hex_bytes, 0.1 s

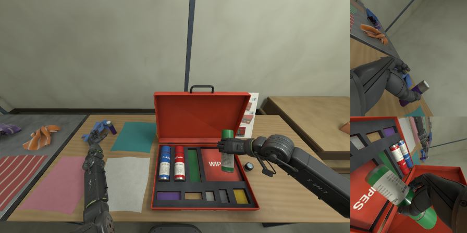R 239 477 287, 14 84 52, -99 8 15, 45, tips 13 9 105, 18 67 105, 4 67 105, -10 67 102, -23 64 92. L -446 552 451, 26 0 97, 97 -1 -26, 59, tips 12 -4 105, 18 -76 105, 3 -76 105, -11 -76 102, -23 -75 91. Base. Head 0 43. Camera 650, 0 68 73, 100 0 0

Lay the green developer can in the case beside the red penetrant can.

8048A68157E88C07E59F2800800800800800800800800800800800800800800800800800800800800800431800800800800800800800800800800800800800800800800800800800800
